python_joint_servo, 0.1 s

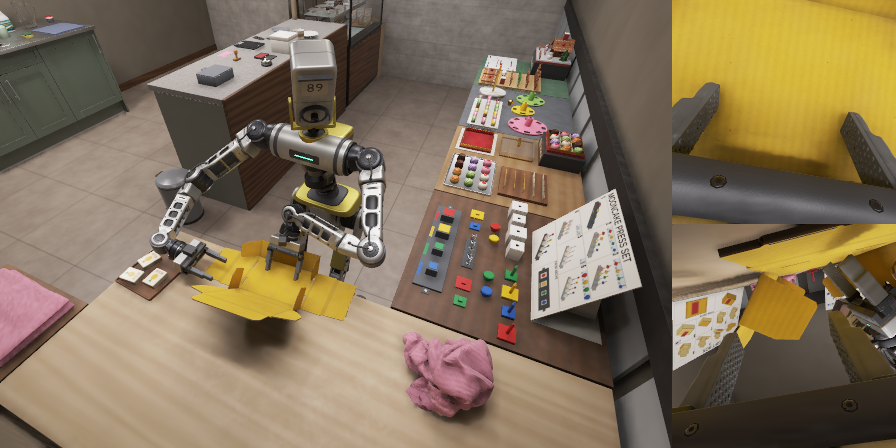R joints 52 40 -60 63 141 -77 82, 493 -129 908, -12 97 -23, -99 -12 0, 70. L joints 58 25 -85 125 27 -103 94, 383 53 868, 55 3 -84, 6 -100 0, 100. Torso joints 402. Base. Camera 943 540 1780, -65 -32 -69, -45 89 0
right.servo_j([0.902, 0.690, -1.045, 1.092, 2.467, -1.350, 1.439])
right.gripper.move(0.070)
left.servo_j([1.010, 0.444, -1.490, 2.186, 0.476, -1.790, 1.634])
left.gripper.move(0.100)
torso.move(0.402)
base.move(0.000, 0.000, 0.000)

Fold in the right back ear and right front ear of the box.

right.servo_j([0.876, 0.762, -1.032, 1.170, 2.472, -1.349, 1.454])
left.servo_j([0.992, 0.441, -1.504, 2.150, 0.485, -1.751, 1.622])
torso.move(0.400)
